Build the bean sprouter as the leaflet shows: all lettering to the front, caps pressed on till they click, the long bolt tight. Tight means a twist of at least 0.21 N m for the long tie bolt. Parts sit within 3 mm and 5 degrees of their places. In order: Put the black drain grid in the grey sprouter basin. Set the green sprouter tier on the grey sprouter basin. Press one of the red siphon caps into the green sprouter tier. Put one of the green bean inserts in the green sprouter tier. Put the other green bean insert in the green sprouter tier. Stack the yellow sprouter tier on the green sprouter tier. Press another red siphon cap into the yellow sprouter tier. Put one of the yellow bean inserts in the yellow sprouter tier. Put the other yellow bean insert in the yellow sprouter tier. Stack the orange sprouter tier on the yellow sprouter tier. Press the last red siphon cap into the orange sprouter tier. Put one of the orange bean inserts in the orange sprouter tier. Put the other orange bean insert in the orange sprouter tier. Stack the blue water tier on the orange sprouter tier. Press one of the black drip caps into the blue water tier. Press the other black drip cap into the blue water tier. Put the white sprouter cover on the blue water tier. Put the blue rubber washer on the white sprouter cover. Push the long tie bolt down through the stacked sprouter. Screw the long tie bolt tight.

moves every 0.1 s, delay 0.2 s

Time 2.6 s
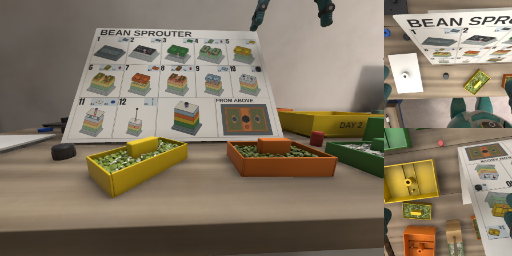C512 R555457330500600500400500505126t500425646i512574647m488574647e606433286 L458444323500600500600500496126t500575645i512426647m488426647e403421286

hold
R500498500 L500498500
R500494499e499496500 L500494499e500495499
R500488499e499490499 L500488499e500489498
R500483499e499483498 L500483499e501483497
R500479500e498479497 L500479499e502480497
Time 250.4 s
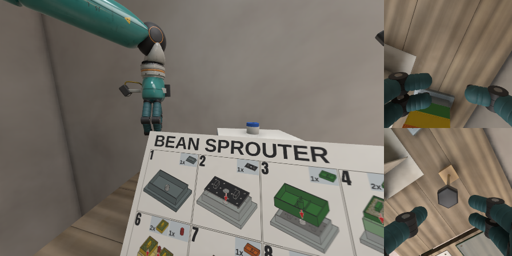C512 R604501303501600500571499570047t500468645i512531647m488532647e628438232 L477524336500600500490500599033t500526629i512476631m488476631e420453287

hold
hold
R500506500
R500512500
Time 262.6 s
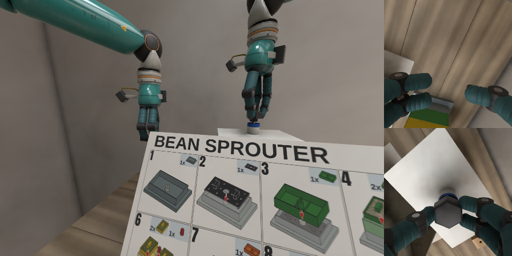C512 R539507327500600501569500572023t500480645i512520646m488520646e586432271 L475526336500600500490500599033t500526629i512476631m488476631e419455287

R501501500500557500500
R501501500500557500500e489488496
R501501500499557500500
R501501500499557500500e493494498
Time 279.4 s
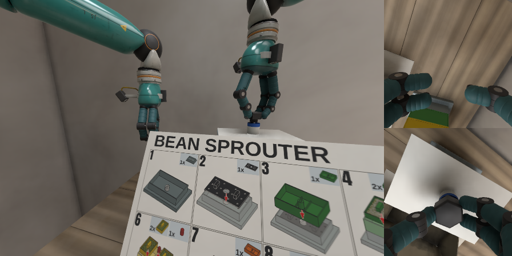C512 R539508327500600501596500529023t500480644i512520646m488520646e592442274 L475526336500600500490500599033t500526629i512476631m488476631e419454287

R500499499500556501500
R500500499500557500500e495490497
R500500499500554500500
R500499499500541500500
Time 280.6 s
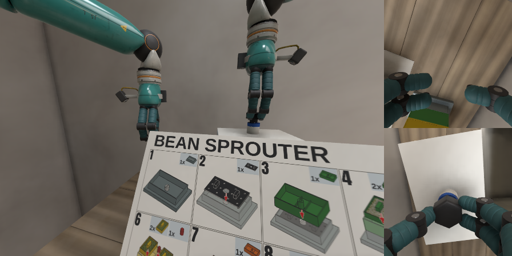C512 R539507327500600501464501407023t500479644i512520646m488519646e586432271 L475526336500600500490500599033t500526629i512476631m488476631e419454287

R499500498500557500500
R499500498500556500500
R499500498499554500500e485487496
R499500498499546500500
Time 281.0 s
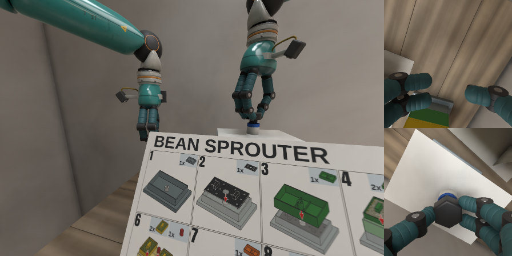C512 R539508327500600501406500465023t500480644i512520646m488519646e583427269 L475527336500600500490500599033t500526629i512476631m488476631e419455287

R499500498500536500500
R499500498500525500500
R499500498499516500500t500517493i500486495m500487495
R499500499499508500500t500506498i500495499m500495499
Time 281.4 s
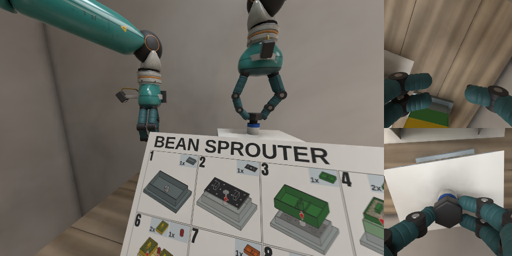C512 R539508327500600501405500532023t500480644i512520646m488520646e578423268 L475527336500600500490500599033t500526629i512476631m488476631e419455287

Rt500499500i500501500m500501500
R499500498500500500500t500498500i500502500m500502500
Rt500497500i500503500m500503500
Rt500497500i500504500m500504500
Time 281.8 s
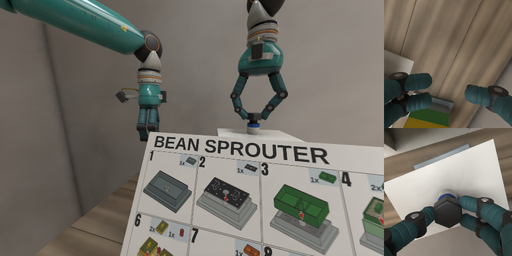C512 R539508328500600501411499546025t500478645i512521647m488520646e577422268 L475527336500600500490500599033t500526629i512476631m488476631e419455287

R500500500t500494500i500506500m500506500
Rt500495501i500505500
Ri500504500
hold
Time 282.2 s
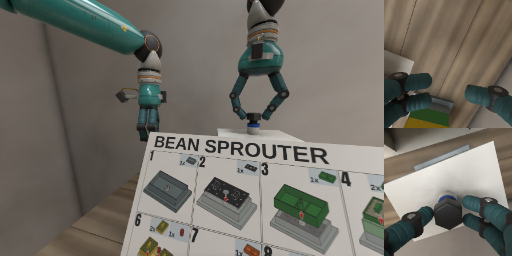C512 R539508327500600501411499546034t500474645i512525647m488525646e577422268 L475527336500600500490500599033t500526629i512476631m488476631e419455287

Rt500499500
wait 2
R499500500500492500500
R499500499500481500500
R500500500500466500500
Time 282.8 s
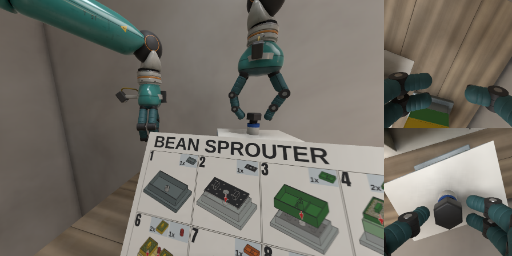C512 R539508327500600501411499546041t500470645i512529647m488529646e577422268 L475527336500600500490500599033t500526629i512476631m488476631e419455287

R500500500500452500500
R501500501501445500500
R501500500501444500500
R500500500500444500500
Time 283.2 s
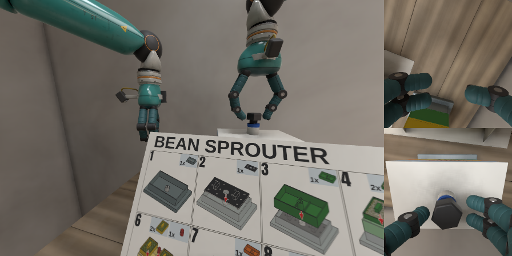C512 R539508327500600500400500500041t500470645i512529647m488529646e580425269 L475527336500600500490500599033t500526629i512476631m488476631e419455287

R500500500500444500500
R500500500500444500500
R500500500500444500500e507508502
R500500500500444500500
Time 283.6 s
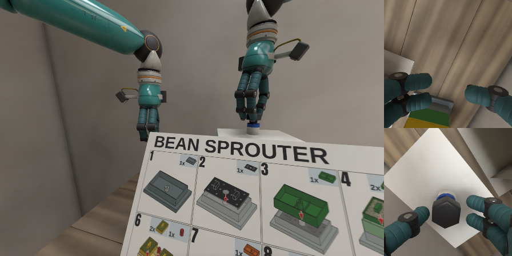C512 R539508327500600501433500426041t500470645i512529647m488529646e585430270 L475527336500600500490500599033t500526629i512476631m488476631e419455287

R500500500501444500500
R500499501501444500500
R501500500500444499500e504508502
R500500500500444500500
